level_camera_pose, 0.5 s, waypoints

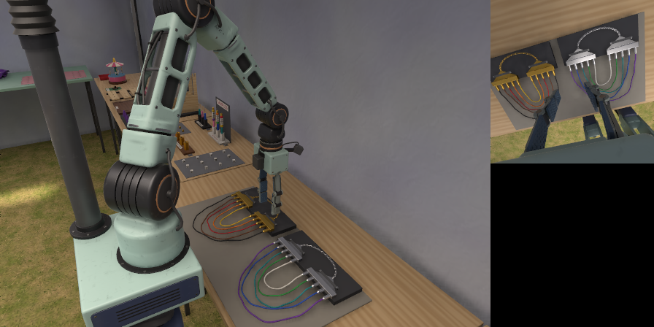R 66 593 862, 0 100 0, 46 0 -89, 60. Base. Camera 791, -1 47 88, 100 1 0
R516648465500600500546500411060 B500500500

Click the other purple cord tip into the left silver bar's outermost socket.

R516644465499600499546500411060
